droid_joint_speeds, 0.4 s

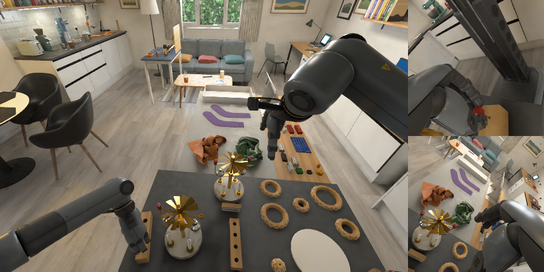R joints 66 57 -36 110 -121 96 -126, 538 -91 484, 0 0 -100, 100 0 0, 96, tips 17 -13 122, 29 106 123, 6 107 125, -18 107 121. L joints 8 58 -31 101 93 -88 -107, 360 291 92, -3 -4 -100, 64 76 -5, 11, tips 17 -31 123, 25 -60 125, 6 -58 124, -13 -40 67. Torso joints 845. Base. Camera 135 15 792, 78 14 -62, 17 -98 0

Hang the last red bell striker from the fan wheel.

[0.00, 0.00, 0.00, 0.00, 0.00, 0.00, 0.00, 0.00, 0.000, 0.000, 0.000, 0.000, 0.000, 0.000, 0.000, 0.000, 0.000, 0.000, 0.000, 0.000, 0.00, 0.00, 0.00, 0.00, 0.00, 0.00, 0.00, 1.00, 0.000, -0.016, -0.004, -0.001, 0.006, -0.001, 0.000, 0.006, -0.003, 0.000, 0.000, -0.003, 0.000, 0.000, 0.000, 0.000]
